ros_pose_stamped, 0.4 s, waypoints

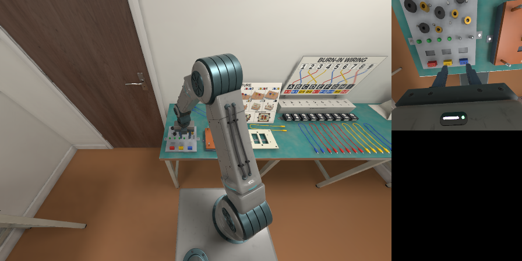R 483 207 919, 0 0 -100, -1 -100 0, 43. Base. Camera 0 149 1571, 63 -1 -78, -1 -100 0
pose: {position: {x: 0.4831, y: 0.2067, z: 0.9190}, orientation: {x: 1.000, y: -0.004, z: -0.002, w: 0.001}}
gripper: {position: 0.0428}
base: {forward: 0.0000, left: 0.0000, turn_left: 0.000}

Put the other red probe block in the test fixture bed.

pose: {position: {x: 0.4637, y: 0.2967, z: 0.8772}, orientation: {x: 1.000, y: -0.003, z: -0.002, w: 0.000}}
